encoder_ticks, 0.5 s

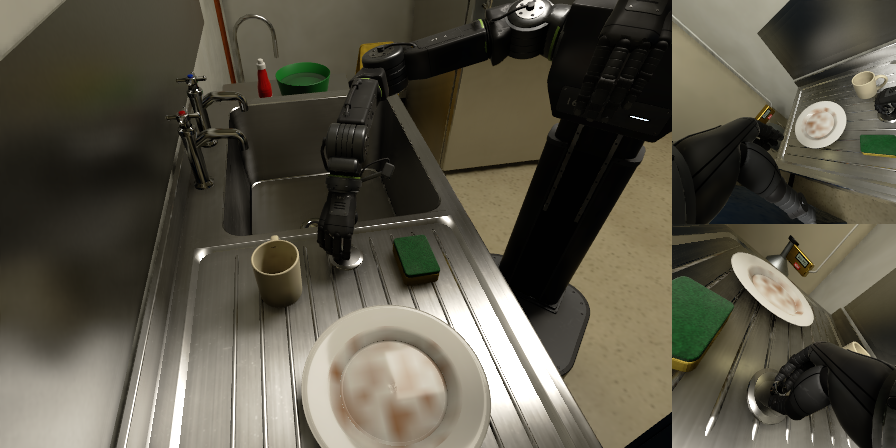R joints 63 55 -66 81 76 -52 -1, 618 -306 300, 0 0 -100, 91 41 0, 14, tips 12 25 105, 18 53 105, 3 50 106, -11 45 103, -24 47 92. L joints 151 10 -120 90 116 -67 69, 491 -21 645, 0 0 -100, -100 0 0, 81, tips 13 10 103, 18 -89 104, 3 -90 105, -11 -90 102, -24 -88 86. Torso joints 724. Camera 1051 6 882, -57 -44 -69, -59 81 -3
2769,2671,1298,2972,2907,1453,2035,14,12,25,105,18,53,105,3,50,106,-11,45,103,-24,47,92,3770,2159,687,3072,3369,1285,2828,81,13,10,103,18,-89,104,3,-90,105,-11,-90,102,-24,-88,86,724

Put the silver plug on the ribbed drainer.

2769,2670,1298,2971,2907,1454,2034,0,12,30,104,18,49,105,3,48,104,-11,45,103,-24,47,92,3770,2159,687,3072,3369,1285,2828,81,13,10,103,18,-89,104,3,-90,105,-11,-90,102,-24,-88,86,724
